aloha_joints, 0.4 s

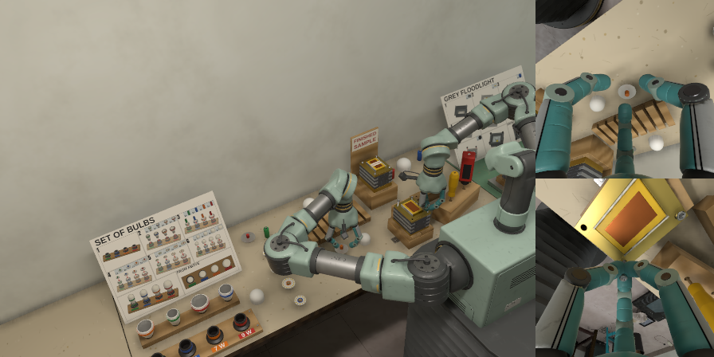R joints 113 30 -117 121 -103 80 -43, 410 -120 148, 0 0 -100, 26 -97 0, 0, tips 0 -8 146, 5 3 146, -7 4 146. L joints 83 45 -78 119 -133 122 121, 429 201 149, 0 0 -100, 0 100 0, 38, tips 0 27 147, 23 -14 147, -24 -13 147. Torso joints 348. Base. Camera -520 794 1344, 72 -28 -63, -44 -89 -12
[1.453, 0.791, -1.360, 2.078, -2.319, 2.132, 2.109, 0.27, 0.000, 0.027, 0.147, 0.023, -0.014, 0.147, -0.024, -0.013, 0.147, 1.969, 0.522, -2.039, 2.111, -1.795, 1.391, -0.750, 0.00, 0.000, -0.008, 0.146, 0.005, 0.003, 0.146, -0.007, 0.004, 0.146, 0.348, 0.000, 0.000, 0.000]

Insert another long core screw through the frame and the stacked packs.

[1.453, 0.790, -1.360, 2.078, -2.319, 2.132, 2.110, 0.27, 0.000, 0.027, 0.146, 0.023, -0.014, 0.147, -0.023, -0.013, 0.147, 1.947, 0.518, -2.049, 2.110, -1.818, 1.377, -0.734, 0.00, -0.001, 0.004, 0.139, -0.006, -0.003, 0.139, 0.008, -0.007, 0.135, 0.348, 0.000, 0.000, 0.000]
